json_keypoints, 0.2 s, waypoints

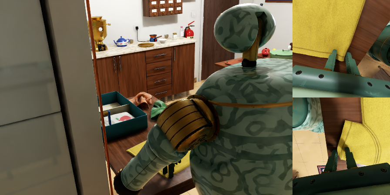R 302 -221 794, 0 1 -100, 100 9 0, 22. L 358 53 794, -1 -1 -100, -100 -9 1, 26. Base. Camera -336 610 1520, 77 -51 -38, -57 -82 -5
{"right": {"points": [301.9, -222.0, 914.1, 281.1, -223.1, 794.1, 322.6, -219.3, 794.1]}, "left": {"points": [358.4, 54.3, 914.4, 335.0, 51.2, 794.6, 380.4, 55.4, 794.3]}, "base": [0.0, 0.0, 0.000]}

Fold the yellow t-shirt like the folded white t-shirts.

{"right": {"points": [306.7, -221.9, 911.7, 286.8, -222.8, 791.8, 325.5, -219.2, 791.7]}, "left": {"points": [362.5, 54.5, 912.1, 344.2, 51.9, 792.2, 379.6, 55.1, 792.0]}, "base": [0.1, 0.0, 0.000]}
